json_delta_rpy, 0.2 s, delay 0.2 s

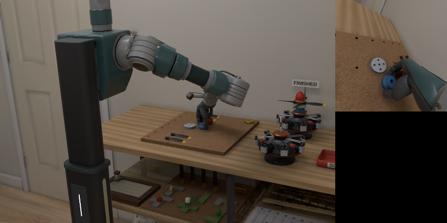R 569 -124 32, -1 0 -100, 72 70 -1, 42, tips 15 15 125, 24 71 126, 6 74 125, -10 40 66, -21 39 60. Base. Camera -1105 -952 695, 82 49 -30, 50 -86 -5

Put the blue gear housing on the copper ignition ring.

{"arm": {"position": {"x": -2.1, "y": -4.1, "z": 16.0}, "grip": 0.25, "thumb": {"thumb_x": -0.3, "thumb_y": -3.4, "thumb_z": 0.8}, "middle": {"middle_x": 0.0, "middle_y": 1.3, "middle_z": 0.0}, "ring": {"ring_x": 0.0, "ring_y": -0.1, "ring_z": -1.7}, "little": {"little_x": 0.6, "little_y": 0.6, "little_z": -1.3}}}
